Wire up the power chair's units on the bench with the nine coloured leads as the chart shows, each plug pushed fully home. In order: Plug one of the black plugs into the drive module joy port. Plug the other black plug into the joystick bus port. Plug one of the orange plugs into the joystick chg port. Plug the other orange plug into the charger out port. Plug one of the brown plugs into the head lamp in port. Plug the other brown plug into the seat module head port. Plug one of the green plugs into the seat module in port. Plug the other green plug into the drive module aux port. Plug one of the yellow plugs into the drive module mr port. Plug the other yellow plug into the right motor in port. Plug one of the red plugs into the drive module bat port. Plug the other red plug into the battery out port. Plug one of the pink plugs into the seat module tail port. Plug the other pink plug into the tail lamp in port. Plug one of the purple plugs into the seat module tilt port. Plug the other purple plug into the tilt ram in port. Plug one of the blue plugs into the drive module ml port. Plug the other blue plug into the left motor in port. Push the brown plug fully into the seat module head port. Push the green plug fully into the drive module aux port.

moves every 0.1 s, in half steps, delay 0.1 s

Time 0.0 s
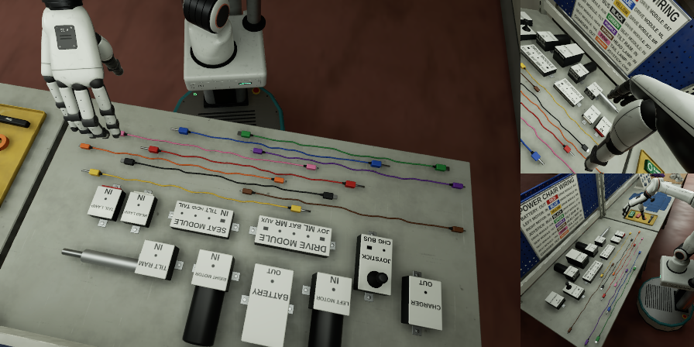C568 R418653354501600501508501400136t521485675i530648677m506649678r482650673l460647646e464599474

hold
B499503498
B498512494
B496523488
R506498501 B494534483
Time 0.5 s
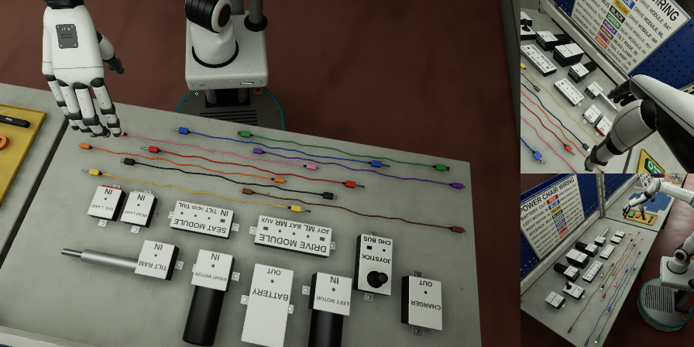C568 R420653356501600501506501400136t521485675i530648677m506649678r482650673l460647646e469599475

B492545478
B491552474
B490558470
B490562469
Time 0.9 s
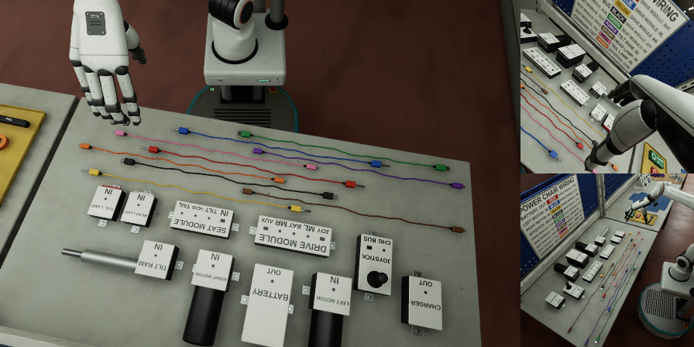C568 R433653365501600501498501400136t521485675i530648677m506649678r482650673l460647646e491599479

B490564468
B490562468
B490558470
B491554473
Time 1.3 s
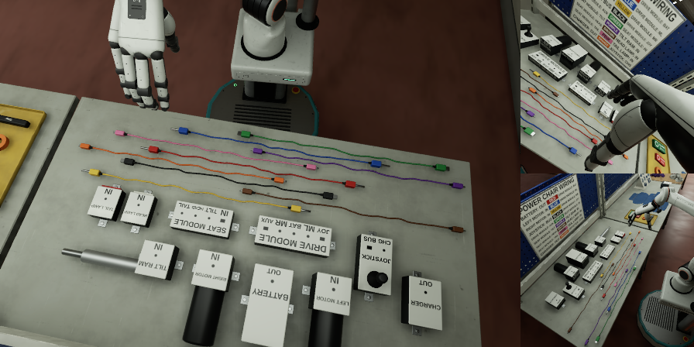C568 R449653374501600500489500401136t521485675i530648677m506649678r482650673l460647646e518599482

B492548476
B493539480
B495528485
B497516491
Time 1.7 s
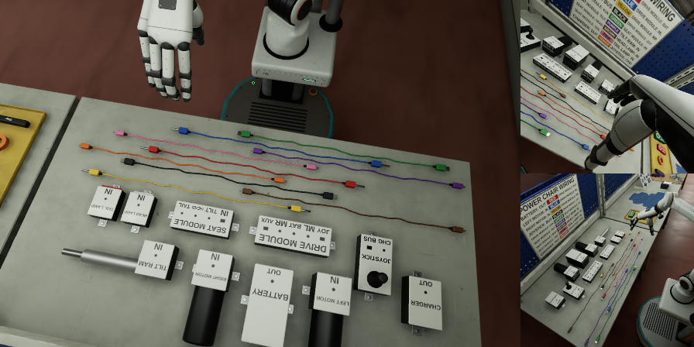C568 R461653378500600500483500402136t521484675i530648677m506649678r482650673l460647646e535599483

hold
hold
hold
hold
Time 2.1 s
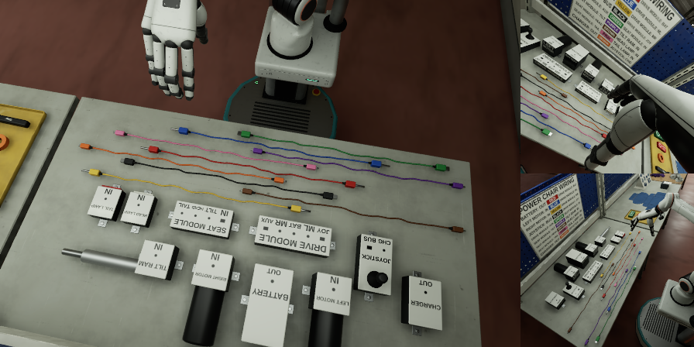C568 R461653379501600500482500402136t521484675i530648677m506649678r482650673l460647646e537599483

hold
R500492500e500494500
R500478500e500478500
R500462502e500464500
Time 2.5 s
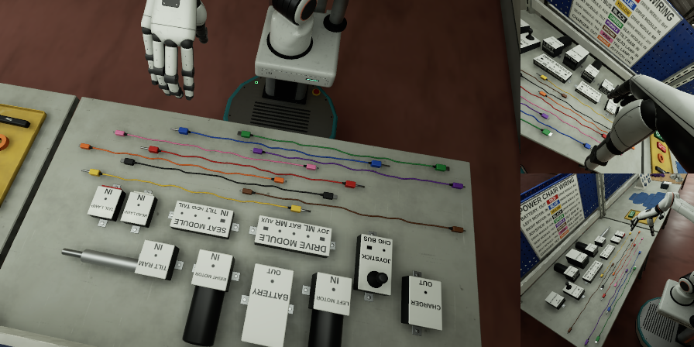C568 R461651379501600500482500402136t521484675i530648677m506649678r482650673l460647646e537597482

R500456502e500458500
R500458502e500458500
R500470500e500464500
R500486500
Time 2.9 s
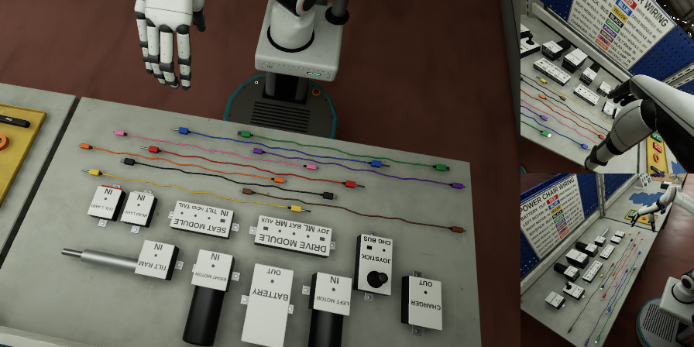C568 R461642379501600500482500402136t521484675i530648677m506649678r482650673l460647646e537588482

hold
hold
hold
hold
hold
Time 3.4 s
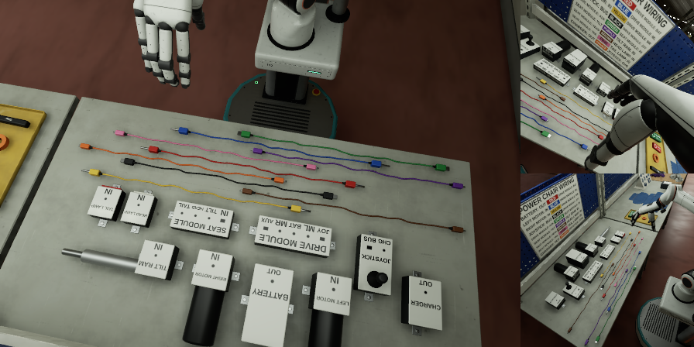C568 R461642379501600500482501402136t521484675i530648677m506649678r482650673l460647646e537588482

Ri499500500m500491500r500498500
Ri496500500m500463493r500472500l501489505
Ri493500499m501429466r501427480l505450508
Ri493500499m503427436r503414438l510415480
Rm503456444r503444427l509424439
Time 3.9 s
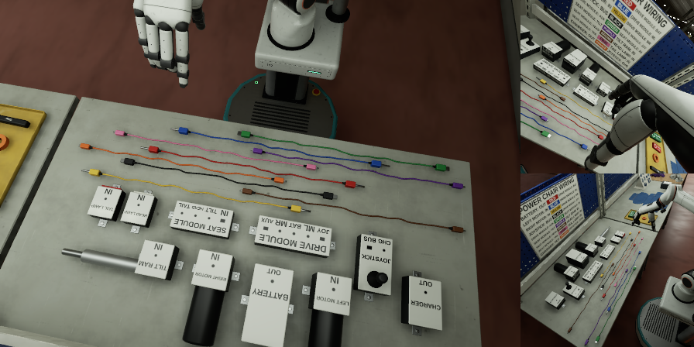C568 R461642379501600500482501402106t521484675i523648676m507576642r483574649l463591652e537588482

Rr503481451l507463438
Rm501497490r501498485l501496461
Rm500499493r500500497l500501491
Rm500500494r500500497l501500497
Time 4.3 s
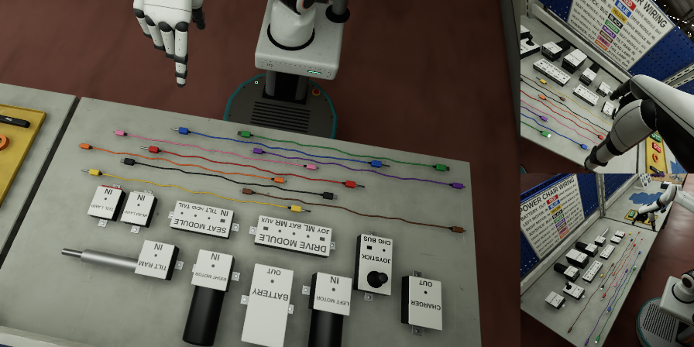C568 R461642379501600500482500402099t521484675i522648676m509561609r486556600l470555588e537588482

Rr500500497l500500498
Rr500500497
Rr500500497
Rl500501498
Rr500501498l500501499
hold
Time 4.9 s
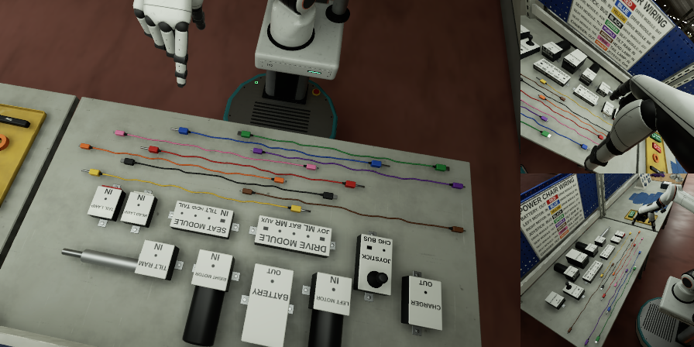C568 R461642379501600500482501402100t521484675i522648676m509562606r486557594l470556585e537588482

hold
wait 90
R516516491499500496500t500504501i500489502
R535534479498500489500t500509501i500484502
R550550468497500485500t500511501i500483501
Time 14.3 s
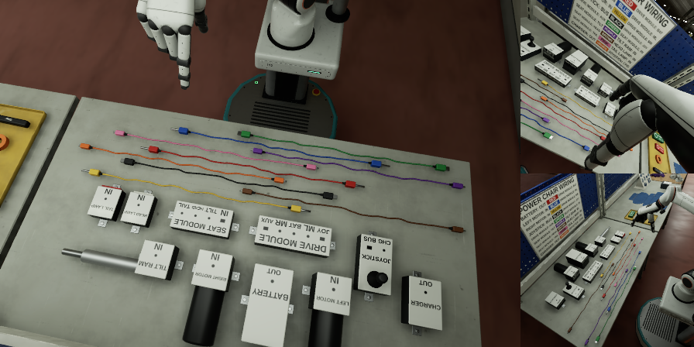C568 R465646376505600500482501402090t522489676i522638678m509562605r486557594l470556585e536588483

R561562462495500485500t500513500i500487500
R566568459495500485500t500512500i500488500
R568566457495500485500t500512500i500487500
R568568457495500483500t500513500i500487498
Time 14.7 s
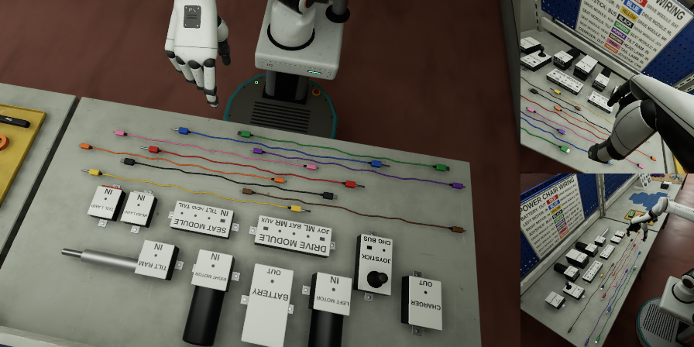C568 R479660367516599498482501402065t522505677i522620678m509562605r486557594l470556585e535588483

R568568457495500483500t500512500i500488491
R566568457495500485500t500511500i501488482
R566568457495500487500t500509496i502489482
R568568459494500489500t500510489i502490488
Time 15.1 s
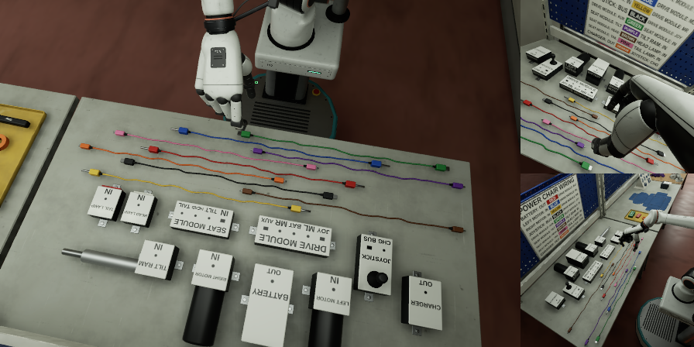C568 R495675357527596497483501402041t522519676i523602660m509562605r486557594l470556585e530587479

R568566459496500491500t501510482i502489496
R568568459496502491500t500507486i500494499
R566568459496502491500t501507489i500495500
R568568459495502493500t501510495
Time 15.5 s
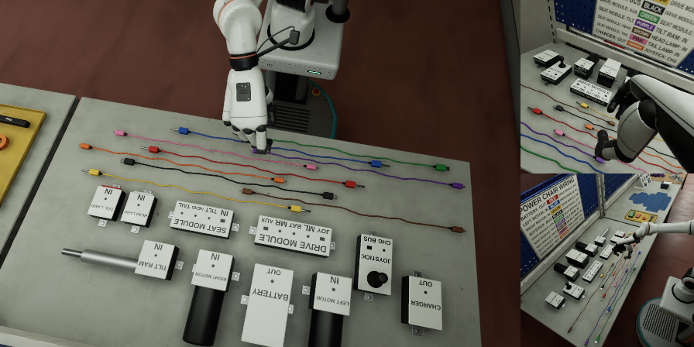C568 R510690348533594496483502402025t523531658i524593656m509562605r486557594l470556585e526587471

R566566457495500495500t502510497
R568568457495500493500t501508499
R568568459495502493500t500498499i501497499r500500499l500500499
R566568461495502495500t500501498i501492497m500500497r500501496l500500497
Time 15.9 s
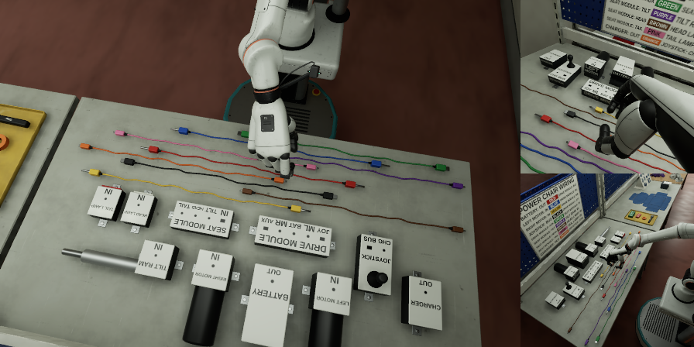C568 R525706338537593495483501401015t524540655i524592656m509562605r486557594l470556585e524589458

R566568461495502495500t500502500i500499500m500500501r500501500l501500500
R562566460497502495500t501505499i500498499m500500499r499500500l501500500
R555560465497502495500t500502501i499504502m500500502r500499502l500500502
R542548474497500495500l500500501
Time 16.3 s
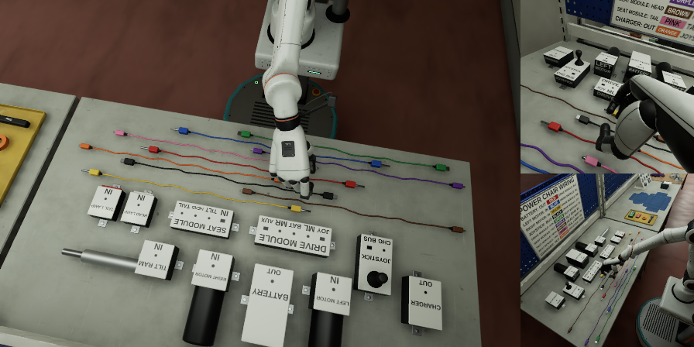C568 R539721330540591494483502402011t524543654i525589656m509561604r486557593l470556584e524593442

R526534483497500495500r500500501
R512514492497502497500
hold
hold
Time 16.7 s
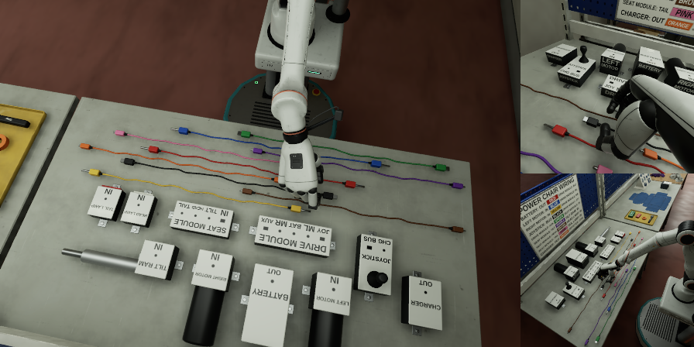C568 R543726327542591493482501402013t524542655i524591657m509561605r486557594l470556585e524595437

R498498502
hold
R500500502
R508502500
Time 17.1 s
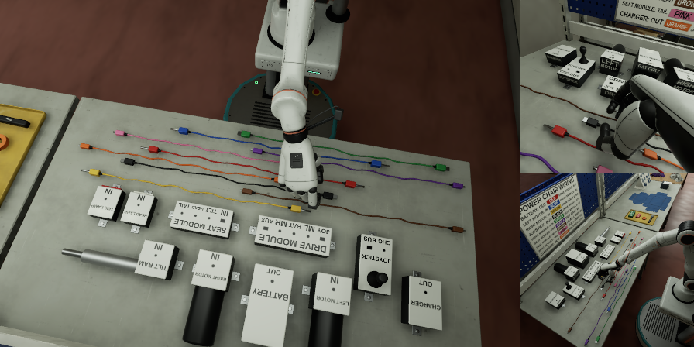C568 R543726327542591493482500402013t524542655i524591657m509561605r486557594l470556585e524595437

R519508498
R526520495
R528528496498502502500
R524532495
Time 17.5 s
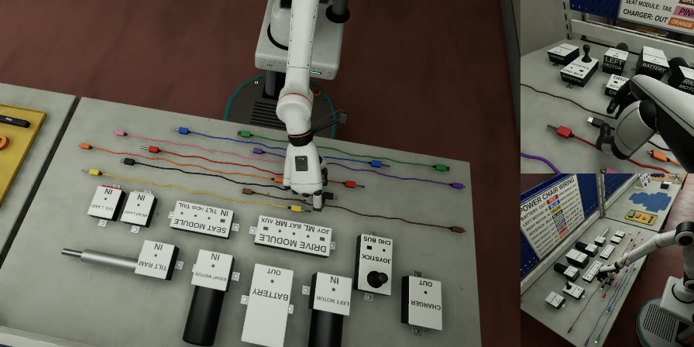C568 R548730326541591492482500402013t524542655i524591657m509561605r486557594l470556585e526597434

R517532497
R508526500
R502518500
R498508502
